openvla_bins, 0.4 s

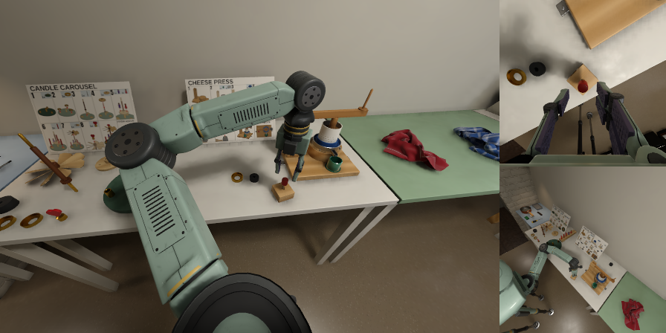R 120 13 535, 0 73 68, 91 28 -30, 47. Base. Head -6 43. Camera 501, 0 -73 -69

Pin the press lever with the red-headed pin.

128 130 130 128 128 128 99 128 128 128 128 128
